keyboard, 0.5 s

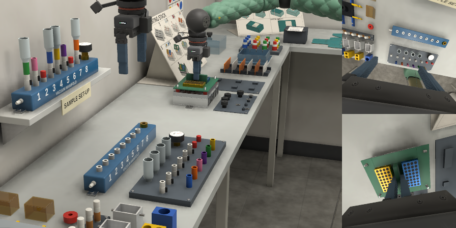R 99 588 2060, 0 100 0, 30 0 95, 9. L -91 349 1339, 0 100 0, 31 0 95, 110. Base. Camera 678, 0 34 94, 100 0 0

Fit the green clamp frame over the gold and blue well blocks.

R> f1 z15
